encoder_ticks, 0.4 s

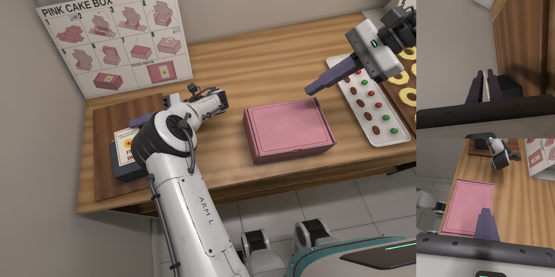R joints 103 41 -101 94 -54 57 -46, 498 -44 166, 2 63 -78, 100 -2 1, 0. L joints 92 17 -141 65 62 -109 52, 539 459 88, -2 99 -14, 0 -14 -99, 13. Torso joints 324. Base. Camera 209 248 627, 41 0 -91, -17 -98 -8
3217,2515,901,3116,1434,2694,1526,0,3097,2240,439,2792,2753,804,2637,13,324,0,0,2048

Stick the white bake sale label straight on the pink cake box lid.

3217,2516,901,3118,1434,2693,1527,0,3118,2250,442,2819,2753,792,2638,0,324,0,0,2048
